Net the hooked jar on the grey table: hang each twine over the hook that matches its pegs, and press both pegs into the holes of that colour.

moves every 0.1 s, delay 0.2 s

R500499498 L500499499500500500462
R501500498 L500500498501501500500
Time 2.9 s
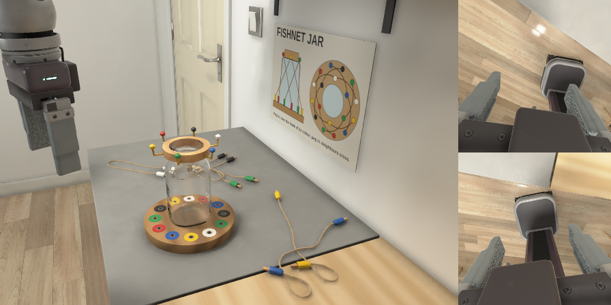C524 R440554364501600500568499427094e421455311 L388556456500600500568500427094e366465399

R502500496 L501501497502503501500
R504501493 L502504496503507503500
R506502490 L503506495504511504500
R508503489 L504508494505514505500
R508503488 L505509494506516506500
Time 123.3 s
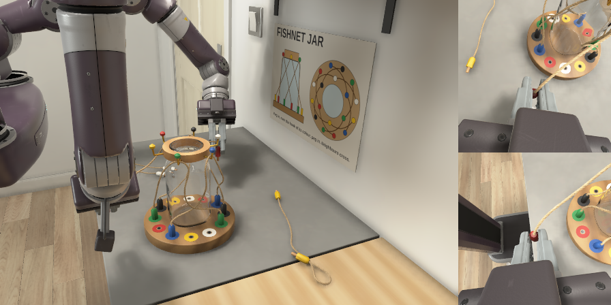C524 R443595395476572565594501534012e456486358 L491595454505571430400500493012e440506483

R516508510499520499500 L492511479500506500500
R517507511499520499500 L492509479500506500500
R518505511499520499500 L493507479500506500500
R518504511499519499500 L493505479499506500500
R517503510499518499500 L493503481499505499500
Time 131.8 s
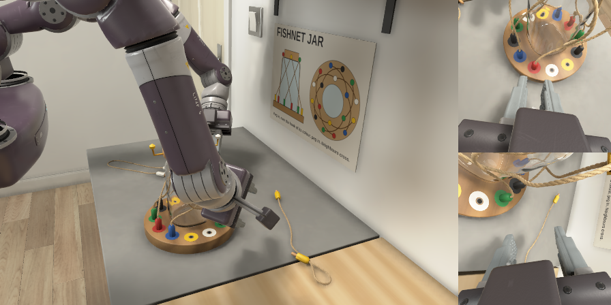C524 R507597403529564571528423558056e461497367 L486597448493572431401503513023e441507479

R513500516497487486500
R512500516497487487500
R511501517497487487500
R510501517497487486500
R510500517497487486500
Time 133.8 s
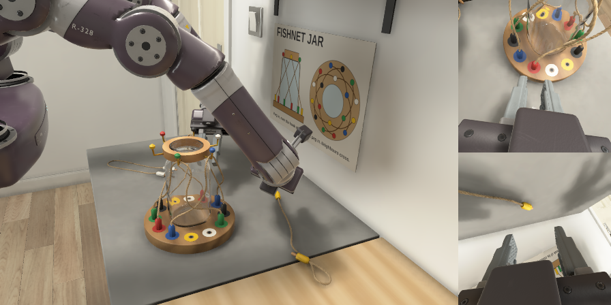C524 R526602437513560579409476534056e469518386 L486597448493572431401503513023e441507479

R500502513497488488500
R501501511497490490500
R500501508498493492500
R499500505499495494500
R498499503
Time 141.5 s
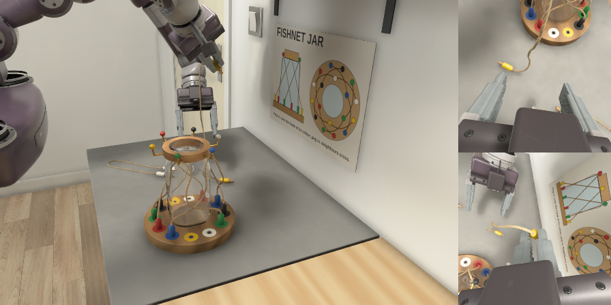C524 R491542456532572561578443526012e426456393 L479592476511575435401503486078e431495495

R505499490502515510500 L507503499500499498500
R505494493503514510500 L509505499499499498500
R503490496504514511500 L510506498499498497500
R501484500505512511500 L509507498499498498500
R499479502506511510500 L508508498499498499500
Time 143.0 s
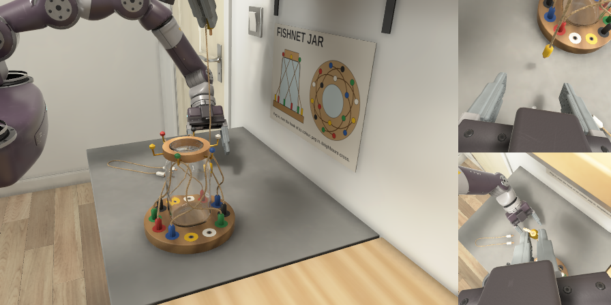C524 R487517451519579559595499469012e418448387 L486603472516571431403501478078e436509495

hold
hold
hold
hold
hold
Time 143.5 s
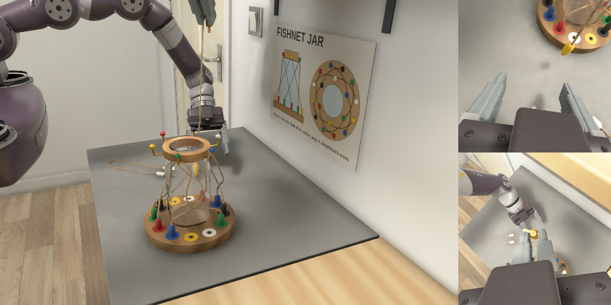C524 R487517451518579558595500469012e418448387 L486603472516571432403500478078e436509495

L499499499
hold
hold
hold
hold
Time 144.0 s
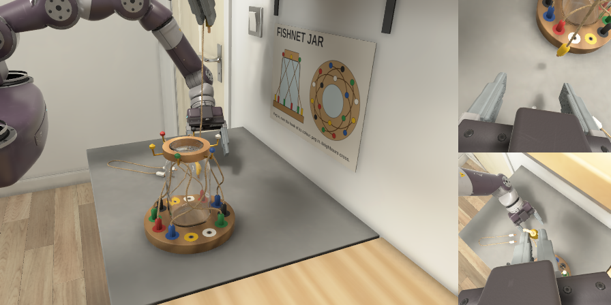C524 R487517451518579558595500469012e418448387 L486603472516571432403500478078e436508495

hold
hold
hold
hold
hold
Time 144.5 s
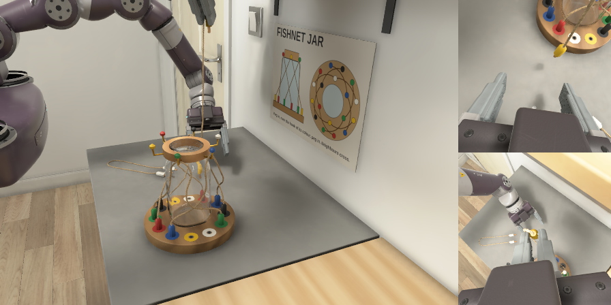C524 R487517451518579558595500469012e418448387 L486603472516571432403500478078e436508495

hold
hold
hold
hold
hold
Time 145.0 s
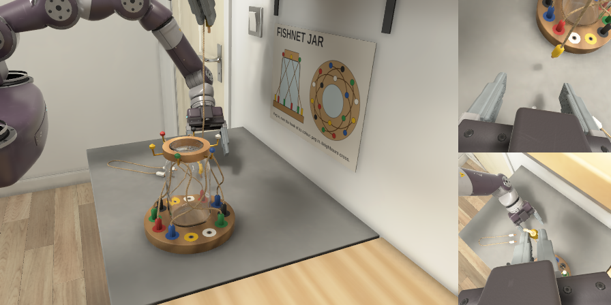C524 R487517451518579558595500469012e418448387 L486603472516571432403500478078e436508495

hold
hold
hold
hold
hold
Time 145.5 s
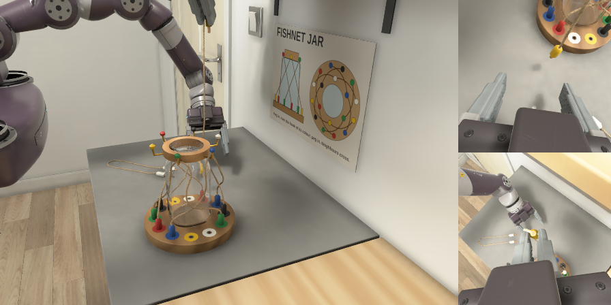C524 R487517451518579558595500469012e418448387 L486603472516571432403500478078e436508495

hold
hold
hold
hold
hold
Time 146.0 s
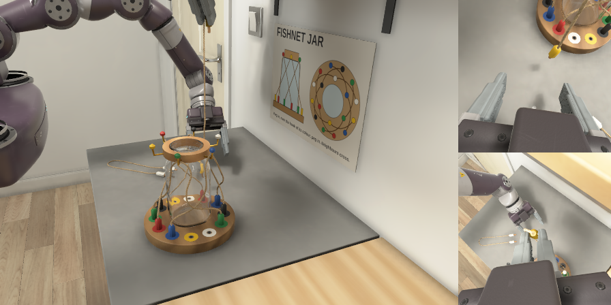C524 R487517451518579558595500469012e418448387 L486603472516571432403500478078e436508495

L498498495500499500466
L496498489
L493497480
L491497473499499500500
L495497470499498500500
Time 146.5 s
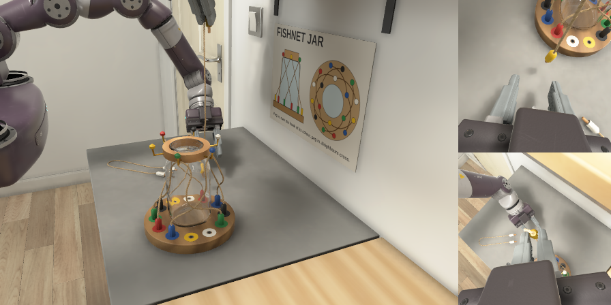C524 R487517451518579558595500469012e418448387 L485603467516571432403500477044e436506492

L500498471500498500500
L502499478
L502498485
hold
L499499498
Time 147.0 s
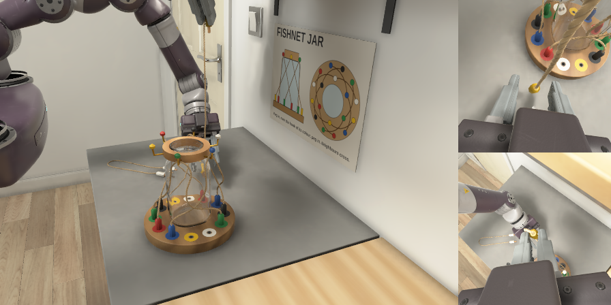C524 R487517451518579558595500469012e418448387 L485602454518571432403500474044e437503485

hold
hold
L500500499
L500500498
L500500498
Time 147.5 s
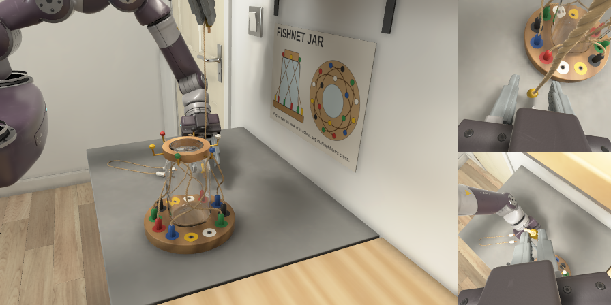C524 R487517451518579558595500469012e418448387 L485603454518571432403500474044e438503484

hold
hold
L499499500500500500460
L499499500500500500460
L499499500500500500468
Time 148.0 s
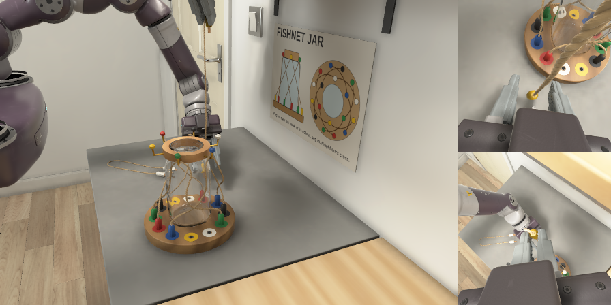C524 R487517451518579558595500469012e418448387 L485603453518571432403500474032e438504484

hold
hold
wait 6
R498500494501499500500 L494498502500499499500
R497501485501497500500 L488497506
R497503472500494500500 L478496510500498500500
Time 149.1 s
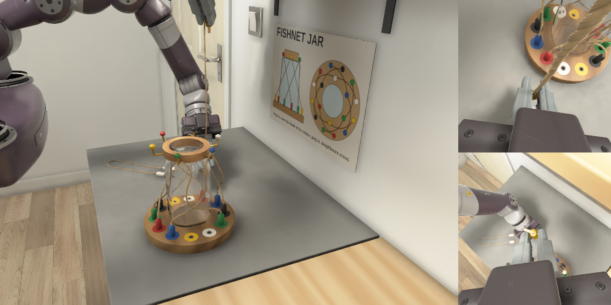C524 R487517451518579559595500470012e418448387 L485603453518571432403500474012e437503484

R497507460500491499500 L469494513500497501500
R497512453500488499500 L464490514500497501500
R498516450499486500500 L462485513500497500500
R498519449499485500500 L460478511500497500500
R497520448499483500500 L460473509499497501500
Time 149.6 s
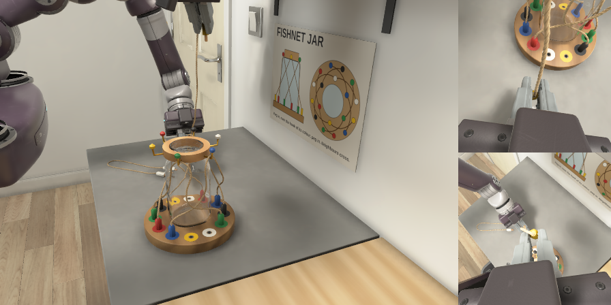C524 R486522429507578562599500488012e420448381 L469598460523571433405501468012e430493490

R495521448499482500500 L463469505499498501500
R493523449499483500500 L469468501500499501500
R493527450499485500500 L477472495500499501500
R493530452499486500500 L484478490
R494533454498488500500 L490485486499499500500
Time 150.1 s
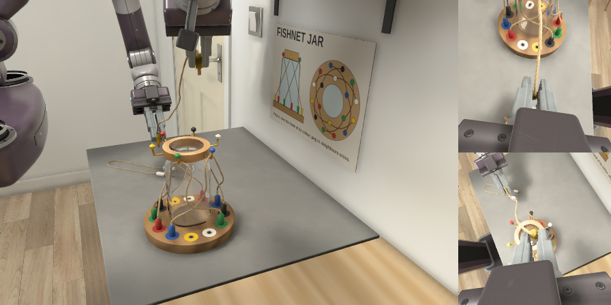C524 R484533405490578562599500516012e432453373 L452584463526571435407501463012e417476491

R494535457498490500500 L494489484
R495535461499491499500 L497493483
R496532466499493499500 L499495484500499500500
R497523475499495500500 L500497488
R497514485499497500500 L500498493
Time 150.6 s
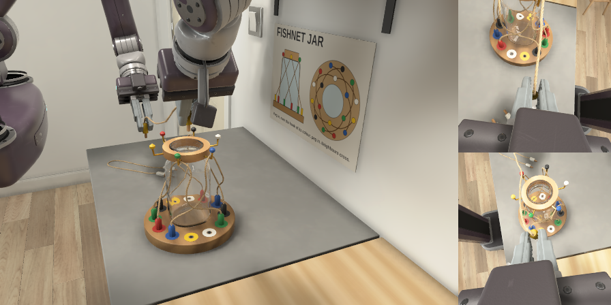C524 R482550382478578559594500535012e445462363 L449578455527571435408500462012e414471485

R497507494 L499499497
R498502499
hold
R499499500
hold
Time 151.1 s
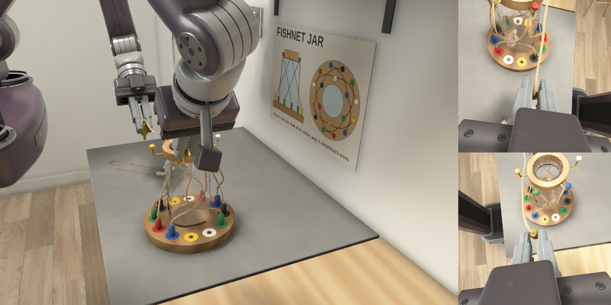C524 R481556376476578558592500538012e447464360 L449577452528571435408500461012e414470483

hold
hold
L499500501
R500503499499501500500 L500505499500499500500
R502508497499503500500 L501512498
R503516495499504499500 L502518496500498500500
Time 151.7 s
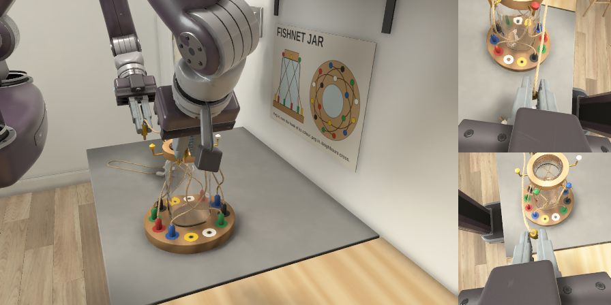C524 R481557376477578557593501537012e447465360 L450579451528571435408500461012e415471483

R504524494499505499500 L503520495500497500500
R503527494499505499500 L502518496
R501527495 L500513497500498500500
R500527496499502500500 L499509497
R499527497499502500500 L499508497
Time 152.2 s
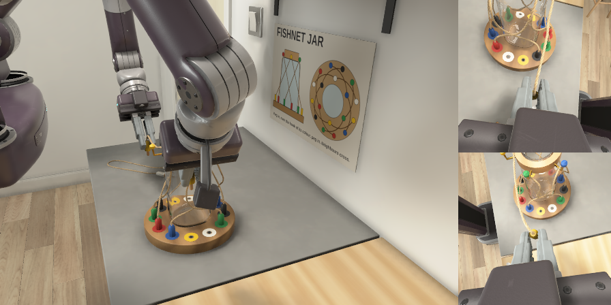C524 R483571373481579558595500531012e453471356 L451589449530571436410500457012e421479483

R498528499499502499500 L499507498
R498530501e505508497 L499505498500499499500e507505500
R496532504499501499500e512519497 L498504497
R494535509499502500500e514522498 L499505495500499500500
R493535516499504500500e514521502 L505511490500498500500
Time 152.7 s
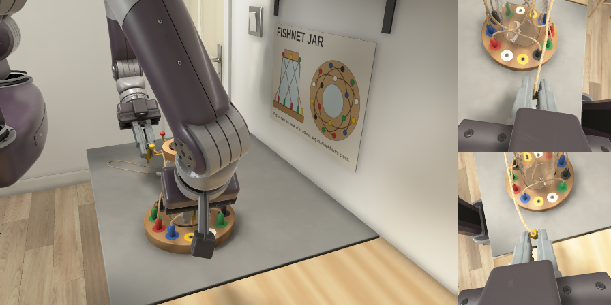C524 R483586373483579558596500529012e459481353 L451592448531570436410500457012e424483483

R493532525500505500500 L512517485500496500500
R495524532500506500500 L519519479500494500500
R498516536500506499500 L524517475500493500500
R498511536500504499500 L524512476500493500500
R498507533501503499500 L522507479500493499500
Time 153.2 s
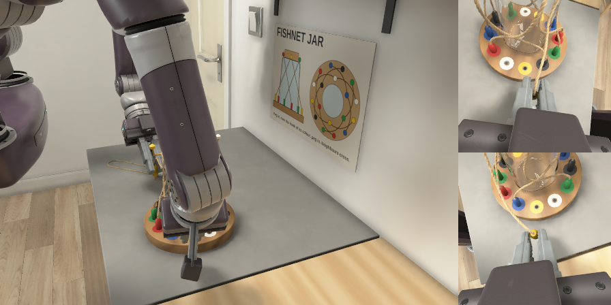C524 R481602389488579559598501520012e466490359 L461601437536571439414499449012e431491473

R499502525 L517504484500494499500
R499500517 L511501489500496500500
R499499510 L505499494500498500500
hold
R499498501
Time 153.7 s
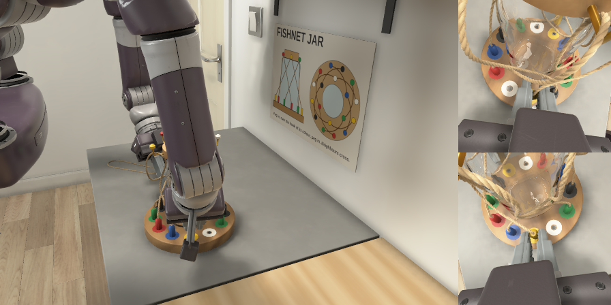C524 R481604398489579560598500518012e468491367 L468603430540571442418499442012e433494465

hold
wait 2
L499500501
L499500502
hold
hold
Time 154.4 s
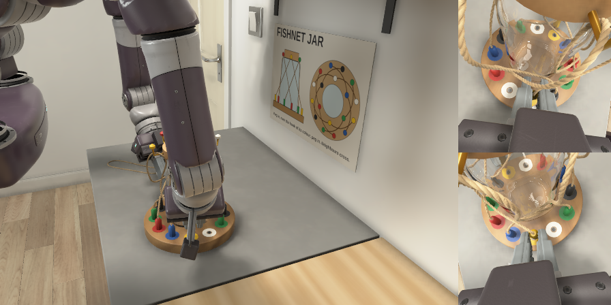C524 R481604398489579560598500518012e468491367 L468603430540571442418499442012e433494465

hold
R497501501500500501500 L498502500503500499500
R496503501 L498505500506500499500
R496504501500500501500 L498506500
R496503500 L499505500502500500500
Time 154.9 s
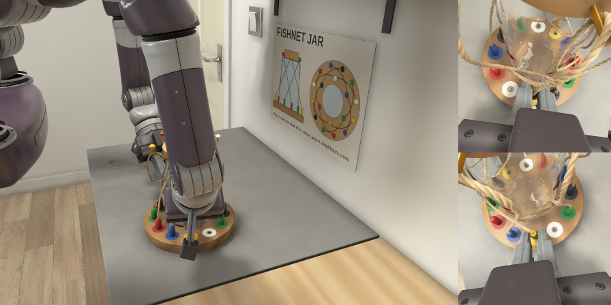C524 R480605398489579560598501518012e468492367 L468605430541573445418502443012e433494463

R497503501 L499504501
R498504501 L499504501
R499504500 L498504501
R499504500 L499504500
R499504500
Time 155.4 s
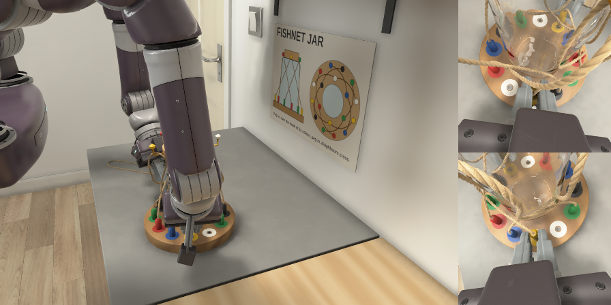C524 R479607398488579560598501518012e469494366 L468607430541574446418503443012e433496462

R499504501 L499501501
R499503501
hold
hold
R499502501 L499502501
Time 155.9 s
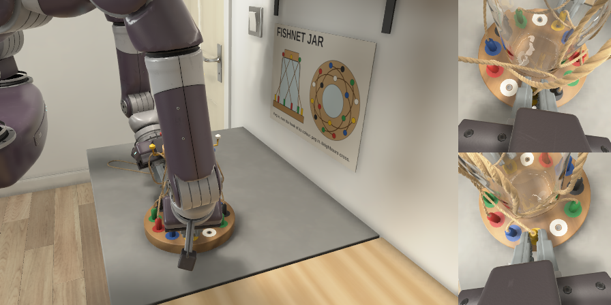C524 R479609398488579561598501518012e470496366 L468608430541574446418503443012e434497462

R499503501 L499504501
R499504501 L499506501
R499506501 L499505501
R499507501 L499506501
R499507501 L499507501
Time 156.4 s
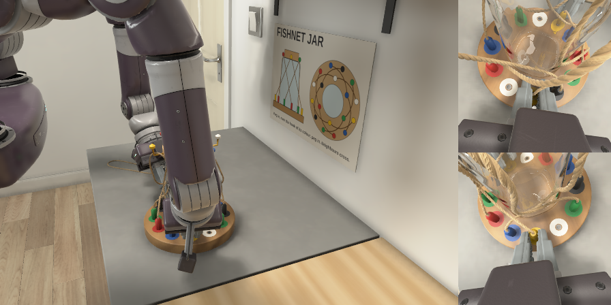C524 R479610398488578561598501518012e470497366 L468609430541573446418503443012e434498463

R499504501499500501500 L499506501
R499504501
hold
hold
R499502501 L499502501
R499500501498500500511 L499500501501499500511
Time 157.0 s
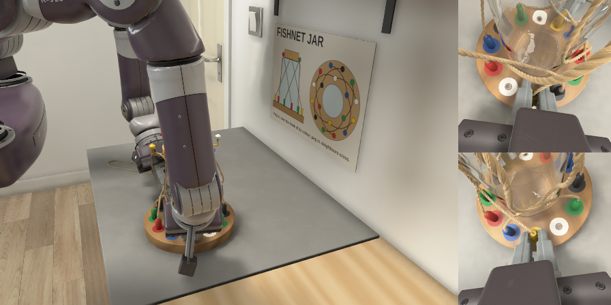C524 R479611398488578561598502518012e471498366 L468610430541573446418503443012e435499463

hold
R499499501 L499500501500500500500
hold
R498498500 L497498501
R499497496 L495497503
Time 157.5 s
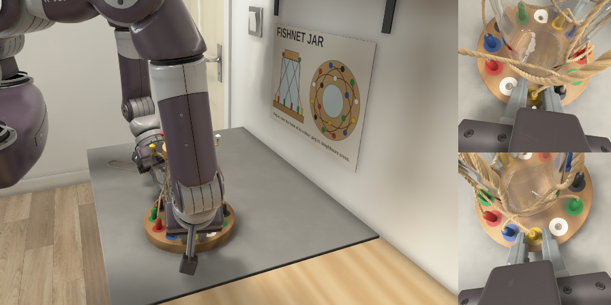C524 R479611398487579560598502518023e470498366 L468611430541574446418503442023e434499463

R501494491 L493494508
R503487483 L489487515
R503481477 L485481520
R503477475 L483477521
R503476477 L484477519
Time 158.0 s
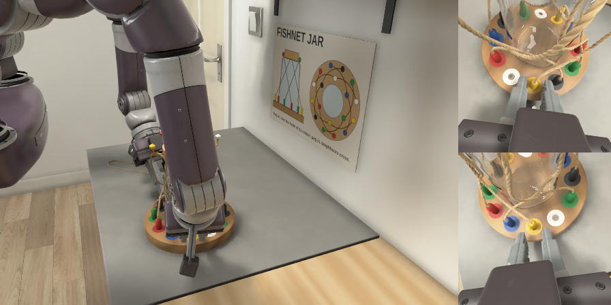C524 R481605390488579560598502517023e468494361 L463604437541574446419504442023e432494468

R503481483500500500500 L488482514
R501488490 L493489509
R501494495 L496495505
hold
hold
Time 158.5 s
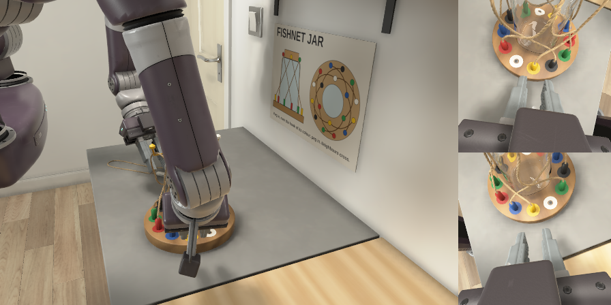C524 R482598383488579560598502517023e465488356 L459598443541574446419503442023e427486473

R498499501 L499499500
R497499501500500500533 L499498500
R493499501499499499500 L500495501
R485499502497497498500 L501490501
R473498504493494497500 L502482502499500500500
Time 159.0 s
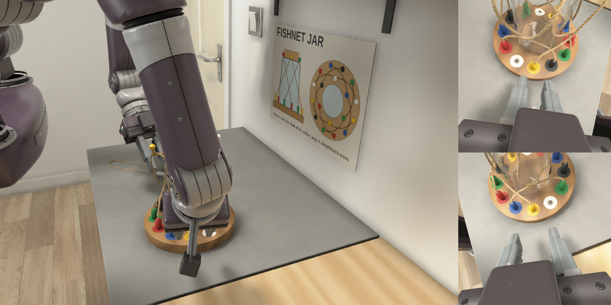C524 R481598383488580559598501519056e464487357 L459596443541574446418503442023e427485473

R461498506490491496500 L502474502498500500500
R453498508488490495500 L503468503
R450499511486490494500 L503466503
R452499513485490494500 L503466503
R456499514484490494500 L503468503
